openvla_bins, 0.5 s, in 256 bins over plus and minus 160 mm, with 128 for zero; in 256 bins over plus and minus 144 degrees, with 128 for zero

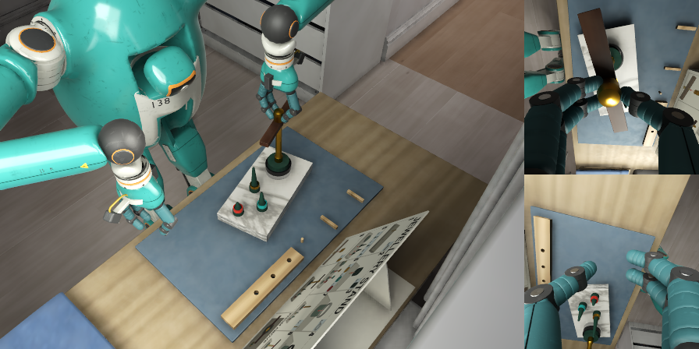R -215 98 907, 2 64 77, -89 -34 30, 32, tips 0 -25 145, 12 24 147, -12 24 146. L 40 -139 1068, 3 64 77, 75 50 -44, 15, tips 0 16 144, 12 -17 146, -12 -15 145. Base. Camera 980, -2 -63 -77

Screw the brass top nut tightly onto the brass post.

128 128 128 128 128 128 66 128 128 128 128 128 128 128 128 128 127 128 128 129 164 171 1 128 122 124 128 132 126 128 133 126 128 128 128
